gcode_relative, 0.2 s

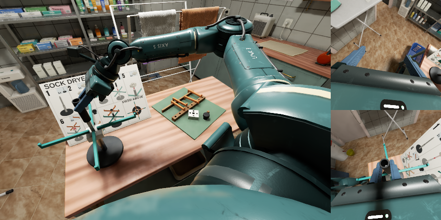R 499 -79 278, 25 72 -65, 95 -33 0, 22. L 375 444 327, 76 14 -63, 18 -98 0, 110. Base. Head -43 44. Camera 89 -57 554, 53 -50 -69, -69 -73 0

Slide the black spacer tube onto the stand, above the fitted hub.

T1 G91 G1 X-0.5 Y-0.7 Z-33.3 A0.0 B0.0 C0.0 S13.9
